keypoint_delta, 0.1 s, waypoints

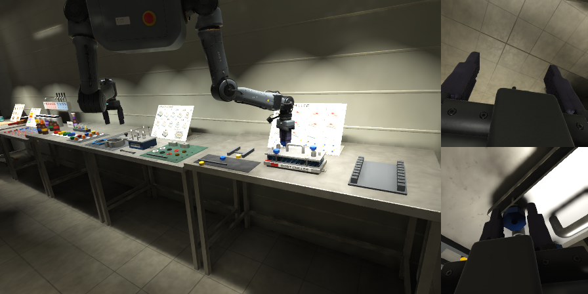R 318 397 1260, 1 100 0, 39 -1 -92, 36. L -635 245 1402, 0 100 0, 94 0 -33, 94. Base. Camera 505, -2 30 95, 100 8 0

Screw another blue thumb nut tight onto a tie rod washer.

R514499504501501494499501503 L502501499499500500499500500 B500500500
